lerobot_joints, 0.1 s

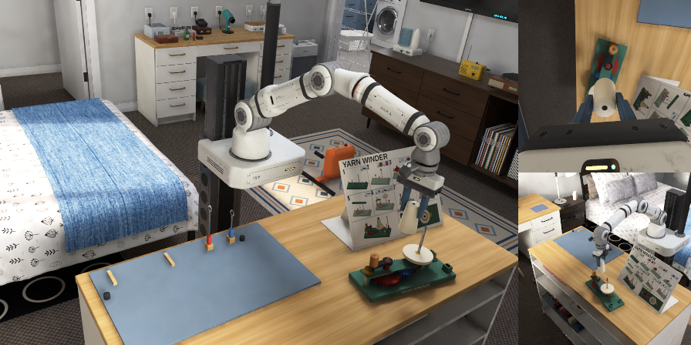R joints -6 50 53 0 76 86, 757 78 1119, 0 0 -100, -98 -18 0, 41. Torso joints 594. Base. Camera 1436 -959 1811, -71 52 -47, 56 83 8
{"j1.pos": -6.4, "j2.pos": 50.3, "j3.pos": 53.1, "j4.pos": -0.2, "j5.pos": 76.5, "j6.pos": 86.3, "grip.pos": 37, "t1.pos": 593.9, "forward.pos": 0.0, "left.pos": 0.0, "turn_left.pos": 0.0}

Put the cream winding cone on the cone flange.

{"j1.pos": -8.6, "j2.pos": 54.1, "j3.pos": 44.1, "j4.pos": -0.1, "j5.pos": 81.9, "j6.pos": 89.0, "grip.pos": 28, "t1.pos": 593.9, "forward.pos": -0.1, "left.pos": 0.0, "turn_left.pos": 0.0}
